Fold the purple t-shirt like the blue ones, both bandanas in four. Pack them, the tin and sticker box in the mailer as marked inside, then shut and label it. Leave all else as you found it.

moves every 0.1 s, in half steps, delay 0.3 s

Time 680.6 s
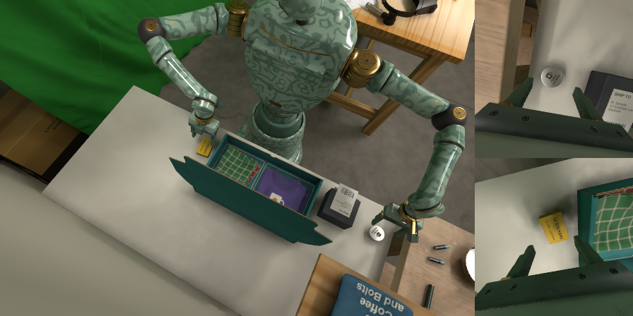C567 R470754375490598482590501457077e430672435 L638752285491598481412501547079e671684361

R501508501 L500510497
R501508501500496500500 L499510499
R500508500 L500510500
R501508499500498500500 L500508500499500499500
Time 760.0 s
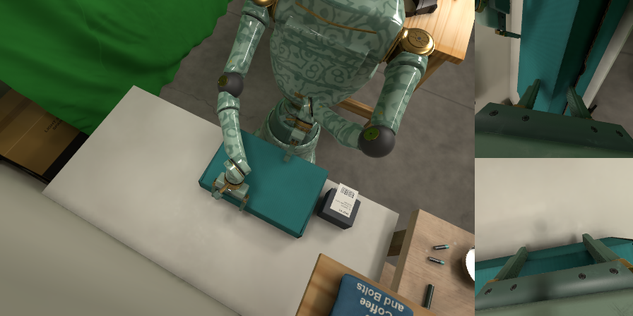C567 R496757310485594470411500546108e497693398 L552747352467569436532572561052e601670333

L500500497514498494500
L501498499515500493500
L501498499514500491500
L501500499514500491503
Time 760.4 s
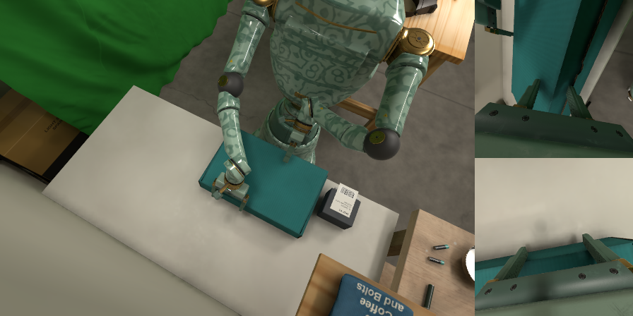C567 R496757310485594470411500546108e497693398 L552748352470575442535566567053e604672332

L501502501515500493500
L503502503515498493500
L503500503515498493500
L502502504515500493500
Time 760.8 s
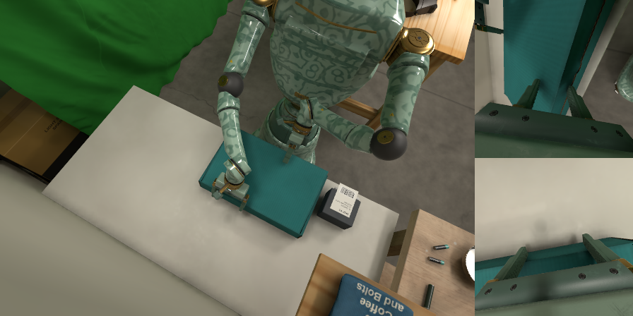C567 R496757310485594470411500546108e497693398 L553747352475583451539555574056e607668330

R501500501 L503502506515500493500
L503502506515500493503
L502504504517500491500
L503504503517500491500
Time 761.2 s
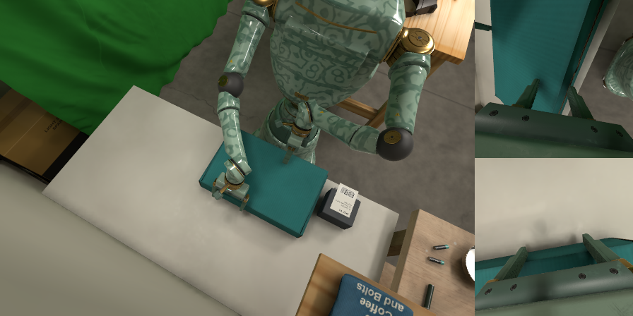C567 R496757310485594470411500545108e497693398 L553748353480589460541545579056e610666329

L503506503515500493500
L502506504514500494500
L502506504511500494500
L502504504508500497500
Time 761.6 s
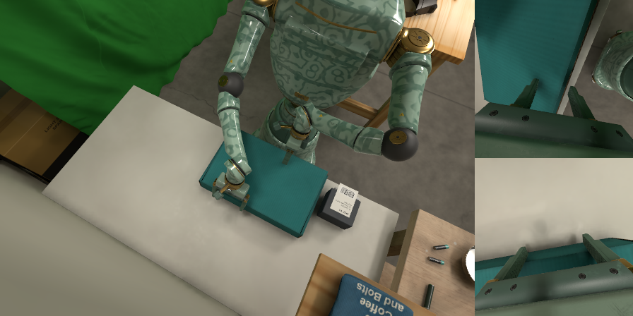C567 R496757310485594470411500545108e497693398 L554748354486595471543532584059e612665328

hold
L501502501
hold
hold
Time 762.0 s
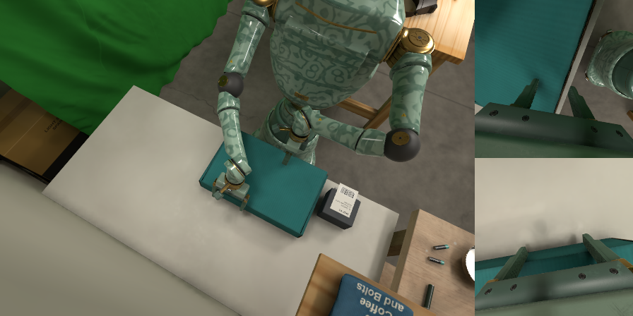C567 R496757310485594470411500545108e497693398 L554749354489597478544525586059e613665328

L501504501501500499500
L503508503
L503512503503500497500
L503514503504500498500
L501512501504500498500
L501512501
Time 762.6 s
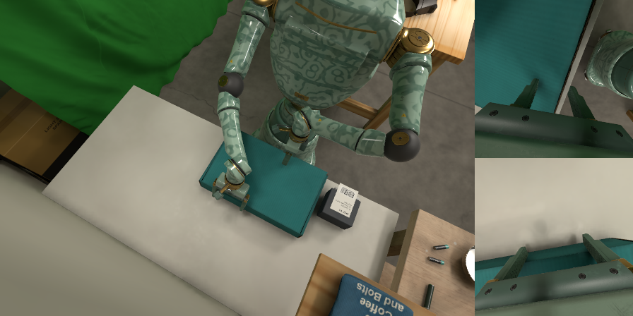C567 R496757310485594470411500545108e497693398 L554750355489597478544524586059e613666328

L501512501501500499500
L501512501
L501512501
L501512501
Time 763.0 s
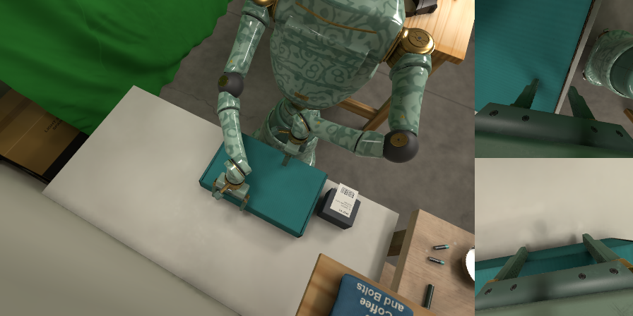C567 R496757310485594470411500545108e497693398 L554753355490598481545522587059e613668328

L501512501
L501512501
L501512501
L501512501
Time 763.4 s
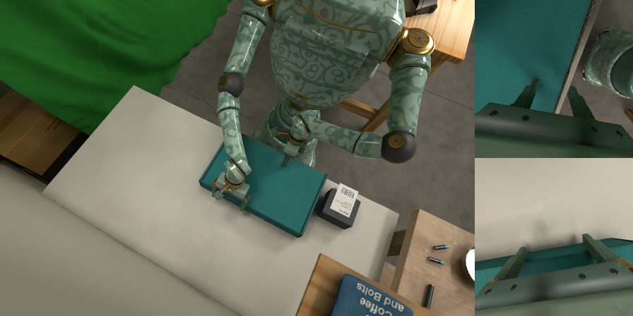C567 R496757310485594470411500545108e497693398 L554755355490598481545522587059e613669329

L501498501
hold
hold
hold
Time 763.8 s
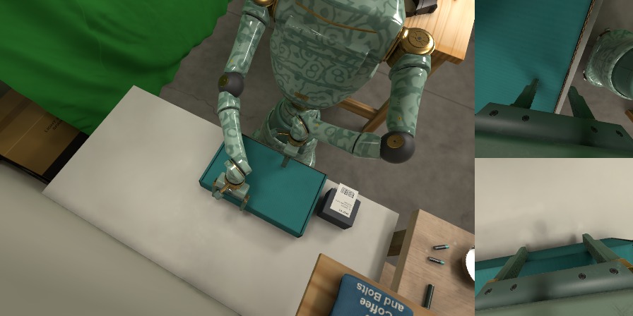C567 R496757310485594470411500545108e498693398 L554756355490597480545523587059e613670329

hold
hold
R499486499 L501486501
R497472494500500500493 L503472503499500501500
R494456494 L506458506494500503500
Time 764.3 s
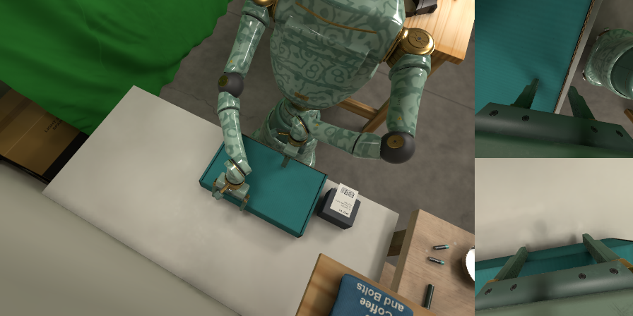C567 R496757310485594470411500545108e497693398 L554756355490598481545521587059e613670329

R494448494499502499493 L511450505492500506497
R494450500497506494500 L524452501486500509500
R497458509495508487493 L539460493479500510500
R500462517497508483500 L555468486476502510500
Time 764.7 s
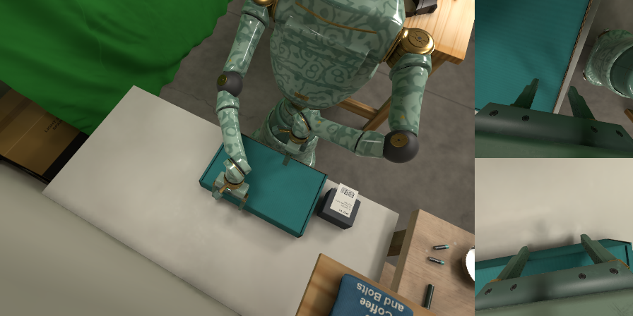C567 R495752309485594470411500545101e496691398 L555751355489597479545523586059e614666328

R502470521497508483493 L565474484476502510496
R503478520497508483500 L567482481475500512500
R503484520498508484493 L565492479475500512500e564526497
R503486520497508486500 L556498482479500510500e569542503
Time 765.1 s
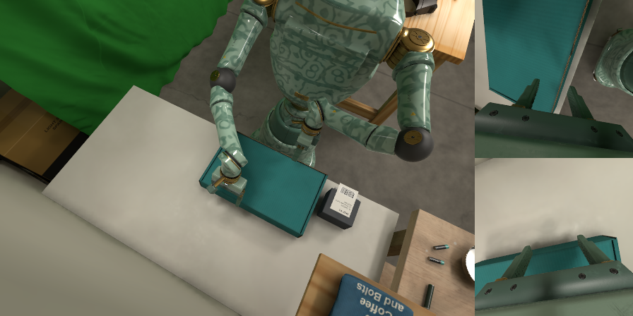C567 R494742311491594468413508549089e490690401 L563742354481592466543539582056e620660326

R503488520498506487493 L534500488486500506500e545532505
R502492513500504492500 L513502495
R499498504500500497493 L500500500499500499497
L500500500500500500497
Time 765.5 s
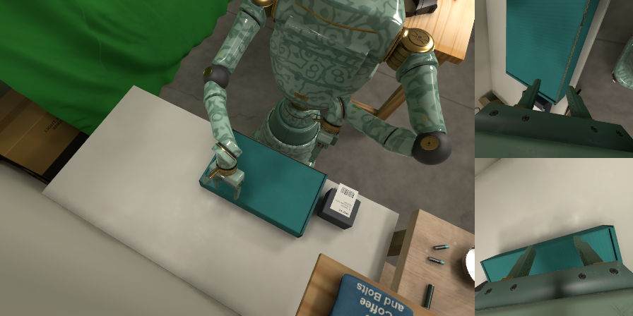C567 R495738315500594466418520554075e484692406 L577739350473583451539556573052e634665326

R501500501500500500495
hold
hold
hold
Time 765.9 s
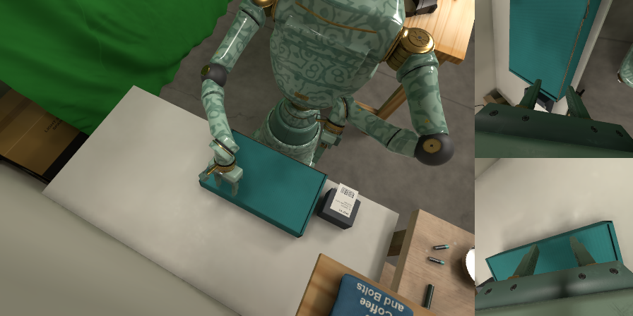C567 R495737317503594466420523555056e483693407 L578739349472581449538558572049e637666326

hold
R502498504500502497493 L507500493500500500493
R502496507498502496500 L514502483500500500495e535504503
R502496513498504493500 L523504473e564510508
R503498517498504490500 L533504462497500500504e582510515
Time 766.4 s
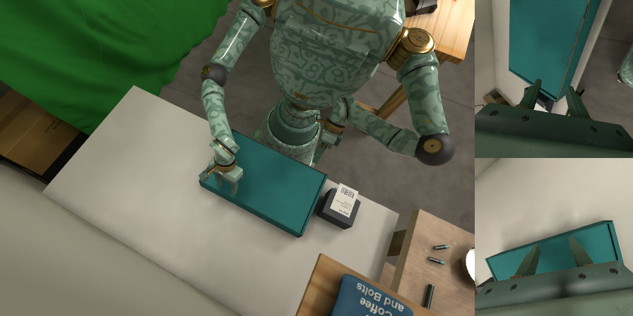C567 R495737317503594466420523555049e482693408 L579739349472581449538558572048e638666326

R505496518498504490500 L540506461e591512523
R508498518498506490500 L543506464e593512530
R508500518498506490500 L549506466494502503500e594508537
R510500515497506489493 L552506469490506507500e596508550
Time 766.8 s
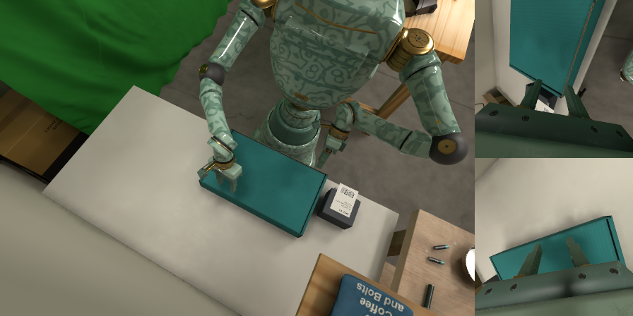C567 R496737319507593465423528557049e480695410 L583740343472581449538558571047e649667328

R510500515498504490500 L556506473486508509500e603510563
R512502517498504490493 L560506475483508509500e596502567
R512502514498504490500 L560506477482510510500e588492570
R510504512498504490493 L555506483480510512497
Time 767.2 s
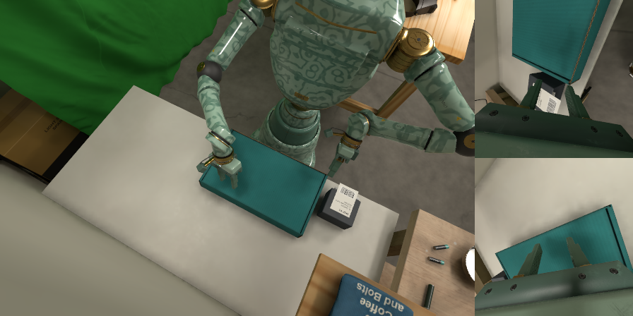C567 R497736323513592462428535560042e478697415 L593742335469578446538562568047e670669336

R510504512498504493500 L546508489480510512500
R510502510498504493493 L538508492480510512500
R507504510498504493500 L528510497481506515500
R507502510500502494493 L520510500478504517500
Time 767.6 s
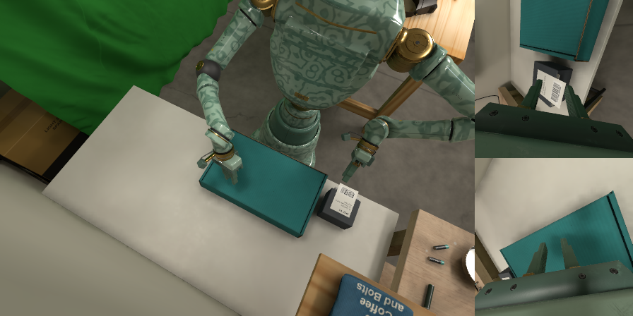C567 R500737326518590461432540562028e477700418 L606744330460568439537573557044e689669351

R507502507500502497500 L517508502476502519500
R507502507500502497495 L517508502478502520497e497524506
R507502507498502496500 L514512502476502519500
R507502507498502496497 L513514507478502517500
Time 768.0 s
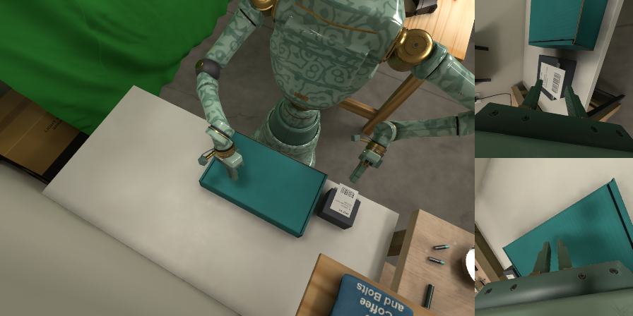C567 R501738328522589460436544563014e476701421 L613746329450553432531585543044e694668356

R504504504 L509512508479502519500
R503502503500500497500 L507512507481502517500
R504500504500500497500 L506510506485502513500
L503506506489500509500
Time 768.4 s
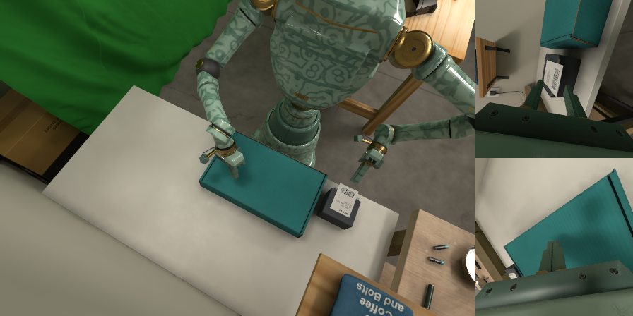C567 R503739330523588459438546564000e476702423 L616749330442533425519594527041e692675356

R501500501499502499500
R500500500
R500500500500500500500
hold
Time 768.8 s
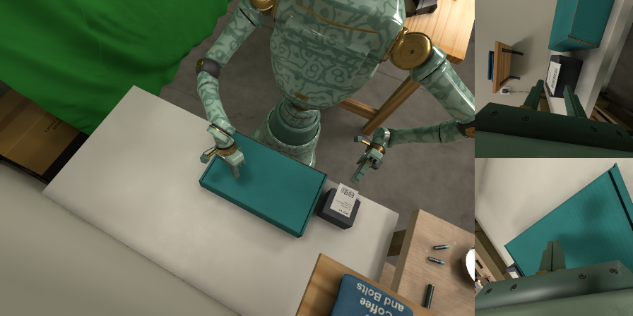C567 R504739330524588458439547564000e476703423 L618751331439517423508598515041e689682356

L500500500500500500497
L500502497497500500500
L497506494496500502497
L494510489493500504500
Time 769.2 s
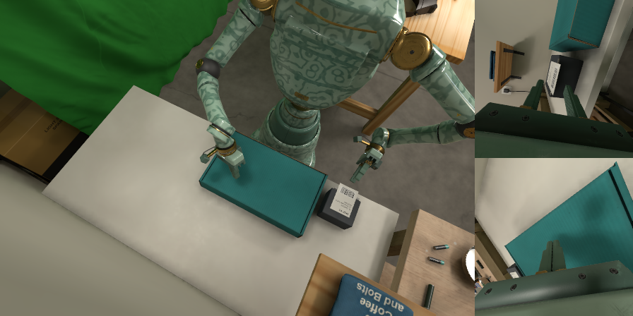C567 R504739330525587458440548564000e476703424 L618751331439517423508598515039e689682356

L491512486490500504496
L490510485489500506500
L488508483489500506497
L487504482490500504500
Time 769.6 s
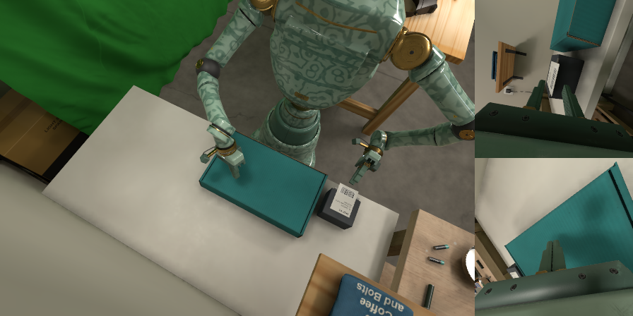C567 R504739330525587458440548564000e476703424 L617753329439512422506599511031e687685355

L485502481493500504500
L485502481494500503500
L487500482496500502496
L491500486
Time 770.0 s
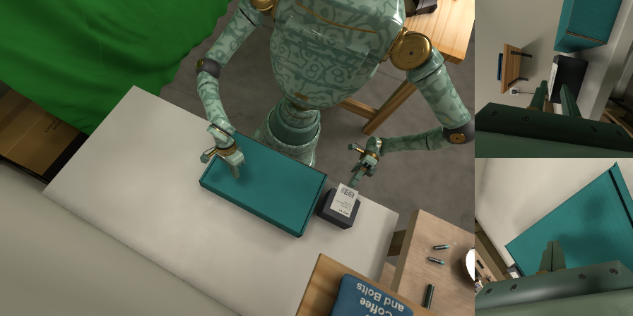C567 R504739330525587458440548564000e476703424 L613755325438503422501600502028e682691354

L493500490499500501500
hold
hold
hold
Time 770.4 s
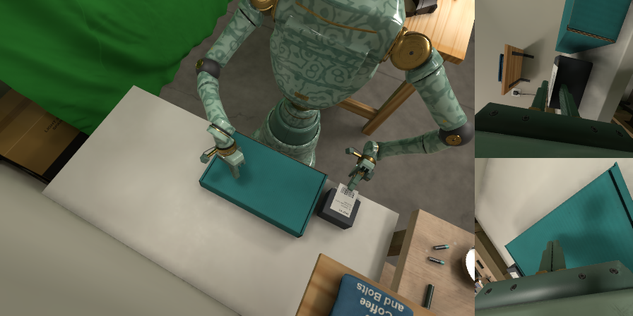C567 R504739330525587458440548564000e476703424 L611755321438500422500600500024e681692353

L501498501500500500496
hold
L500500500500500500496
hold
L500498500500500500496
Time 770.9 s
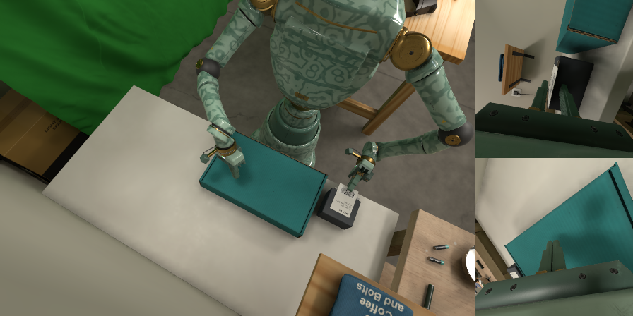C567 R504739330525587458440548564000e476703424 L611755321438500422500600500019e681692353

hold
L500500500500500500497
hold
L500500503500500500497
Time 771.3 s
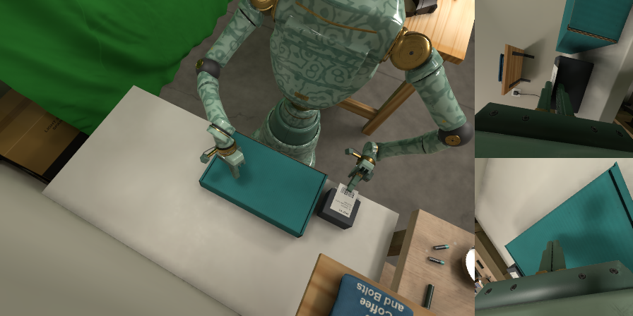C567 R504739330525587458440548564000e476703424 L611755321438500422500600500011e681692353

hold
L501506501
hold
hold
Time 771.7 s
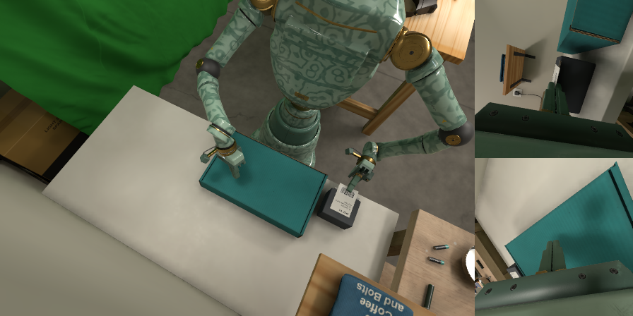C567 R504739330525587458440548564000e476703424 L611754321438499422500600499000e681692353

R500498500
hold
hold
hold
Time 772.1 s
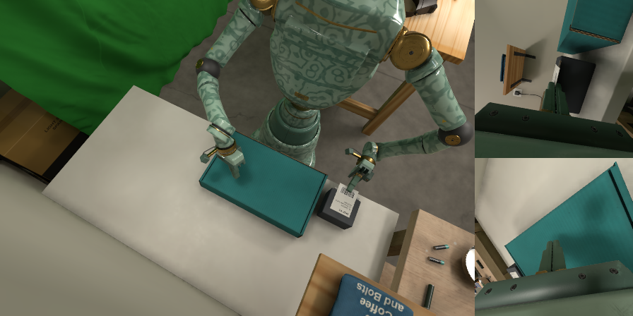C567 R504739330525587458440548564000e476703424 L611754321438499422499600499000e681692353

L500504503
L500502503
L502498504
L503494506503500497500
L502490507503500497500
L503490508
L502488504
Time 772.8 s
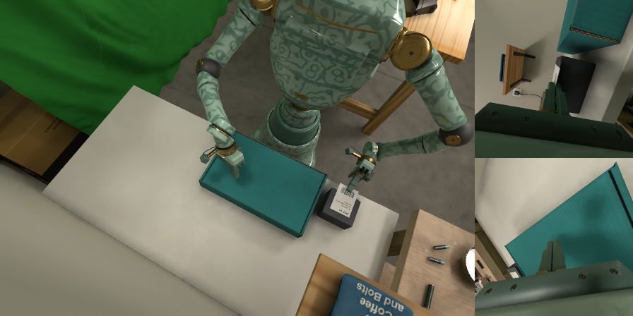C567 R504739330525587458440548564000e476703424 L611754321438500421500600500000e681691353

L500488503
L499488504
L499488504
L500488503e500492494
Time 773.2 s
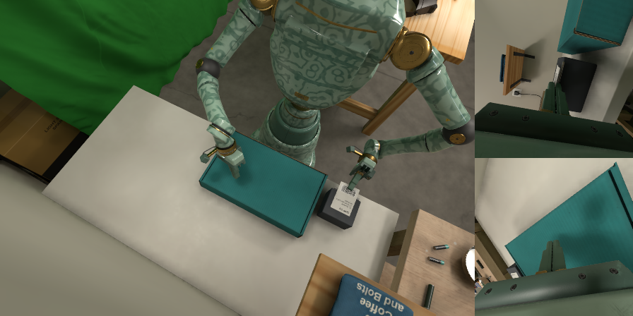C567 R504739330525587458440548564000e476703424 L611752322438501421501600501000e683690354

L500490503
L501494501
hold
L500498503
